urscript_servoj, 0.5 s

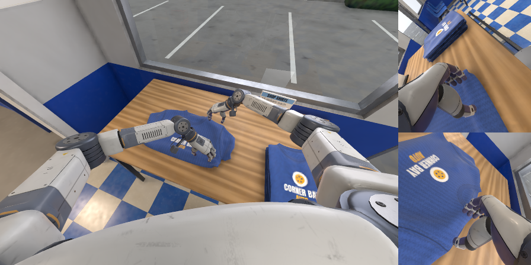R joints 57 36 -70 64 94 -50 -48, 639 -194 64, -1 0 -100, 48 88 0, 61, tips 15 8 125, 21 85 125, 4 85 126, -13 86 122, -27 88 109. L joints 61 17 -90 87 95 -57 -59, 410 -69 62, 0 0 -100, 48 88 -1, 62, tips 15 -8 124, 21 -85 125, 4 -85 125, -13 -86 121, -28 -88 110. Torso joints 781. Base. Head -9 54. Camera 122 -11 683, 58 -9 -81, -15 -99 0
servoj([0.9977, 0.6305, -1.2231, 1.1122, 1.6481, -0.8772, -0.8439]) # right
rq_move(92) # right
set_thumb([0.015, 0.008, 0.125]) # right
set_index([0.021, 0.085, 0.125]) # right
set_middle([0.004, 0.085, 0.126]) # right
set_ring([-0.013, 0.086, 0.122]) # right
set_little([-0.027, 0.088, 0.109]) # right
servoj([1.0678, 0.3047, -1.5774, 1.5125, 1.6538, -0.9911, -1.0337]) # left
rq_move(91) # left
set_thumb([0.015, -0.008, 0.124]) # left
set_index([0.021, -0.085, 0.125]) # left
set_middle([0.004, -0.085, 0.125]) # left
set_ring([-0.013, -0.086, 0.121]) # left
set_little([-0.028, -0.088, 0.110]) # left
set_torso([0.781])
set_base([0.000, 0.000, 0.0000])
set_head([-0.1491, 0.9492])

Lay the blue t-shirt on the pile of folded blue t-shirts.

servoj([0.9661, 0.6071, -1.2136, 1.0660, 1.6518, -0.8553, -0.8898]) # right
rq_move(91) # right
servoj([1.0362, 0.2915, -1.5829, 1.4724, 1.6417, -0.9753, -1.0677]) # left
rq_move(90) # left
set_middle([0.004, -0.086, 0.125]) # left
set_ring([-0.013, -0.086, 0.122]) # left
set_base([0.000, 0.000, -0.0006])
